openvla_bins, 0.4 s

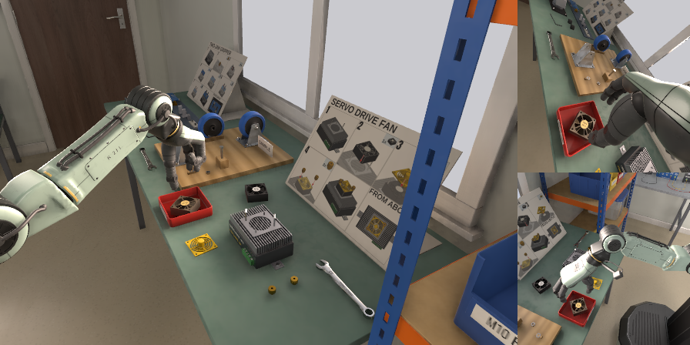R -196 3 932, 0 86 51, 33 -48 81, 78, tips 20 8 149, 30 104 150, 9 104 150, -13 49 79. Camera 592, 0 -86 -50

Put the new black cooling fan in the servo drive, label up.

165 106 132 129 173 154 173 128 128 128 128 128 128 128 128 128 128 128 129
